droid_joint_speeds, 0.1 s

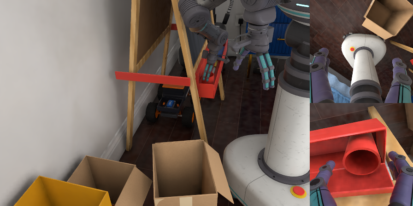R joints 59 29 -24 101 -34 59 -27, 45 -406 456, 11 -14 -98, 77 64 0, 74, tips 0 -43 96, 8 42 97, -8 42 96. L joints 115 20 63 118 105 64 -1, 266 43 721, 0 0 -100, 0 -100 0, 83, tips 0 50 96, 8 -49 97, -8 -49 97. Torso joints 113. Camera 670 429 1020, -33 -76 -56, -89 45 -8

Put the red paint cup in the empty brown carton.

[-0.02, -0.01, 0.03, -0.03, 0.02, -0.02, 0.00, 0.12, 0.000, 0.000, 0.000, 0.000, 0.000, 0.000, 0.000, 0.000, 0.000, 0.00, 0.00, 0.00, 0.00, 0.00, 0.00, 0.00, 0.00, 0.000, 0.000, 0.000, 0.000, 0.000, 0.000, 0.000, 0.000, 0.000, 0.000]
